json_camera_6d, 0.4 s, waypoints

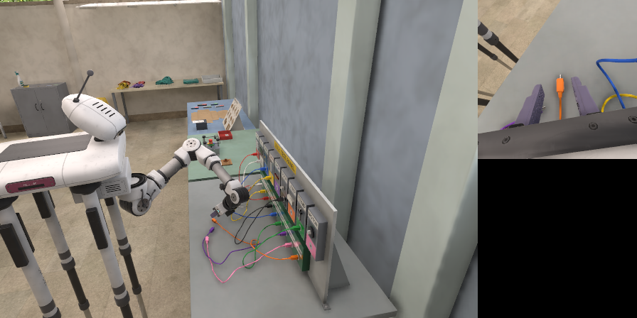R -107 260 1391, -50 47 73, 66 -34 67, 43. Base. Camera 879, -4 -91 -42
{"arm": {"position": [-0.107, 0.260, 1.391], "rotation": [-0.561, -0.816, 0.137, 0.661, -0.341, 0.669], "gripper": 0.043}, "base": [0.000, 0.000, 0.000]}

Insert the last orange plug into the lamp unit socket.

{"arm": {"position": [-0.118, 0.304, 1.421], "rotation": [-0.562, -0.816, 0.138, 0.660, -0.341, 0.669], "gripper": 0.027}, "base": [0.000, 0.000, 0.000]}
